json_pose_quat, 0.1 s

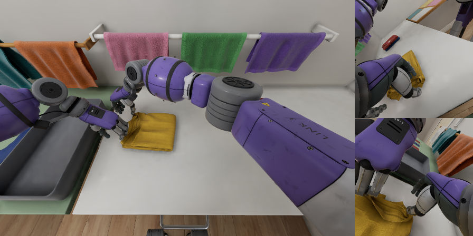R 538 222 865, -1 0 -100, 18 98 0, 39, tips 15 20 124, 21 74 125, 4 74 125, -12 74 122. L 417 238 863, 0 0 -100, 4 100 0, 39, tips 15 -20 124, 21 -73 125, 4 -74 126, -12 -74 122. Base. Head 0 52. Camera 168 0 1288, 62 0 -78, 0 -100 0
{"right": {"position": [0.538, 0.222, 0.865], "rotation": [0.003, -0.092, -0.996, 0.000], "gripper": 0.039, "thumb": [0.015, 0.020, 0.124], "index": [0.021, 0.074, 0.125], "middle": [0.004, 0.074, 0.125], "ring": [-0.012, 0.074, 0.122]}, "left": {"position": [0.417, 0.238, 0.863], "rotation": [0.001, -0.022, -1.000, 0.000], "gripper": 0.039, "thumb": [0.015, -0.020, 0.124], "index": [0.021, -0.073, 0.125], "middle": [0.004, -0.074, 0.126], "ring": [-0.012, -0.074, 0.122]}, "base": [0.000, 0.000, 0.000], "head": [0.000, 0.902]}

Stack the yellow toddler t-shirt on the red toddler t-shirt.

{"right": {"position": [0.537, 0.219, 0.882], "rotation": [0.003, -0.116, -0.993, 0.000], "thumb": [0.015, 0.019, 0.124]}, "left": {"position": [0.417, 0.238, 0.881], "rotation": [0.002, -0.021, -1.000, -0.001], "gripper": 0.038, "middle": [0.004, -0.074, 0.125]}, "head": [0.000, 0.903]}
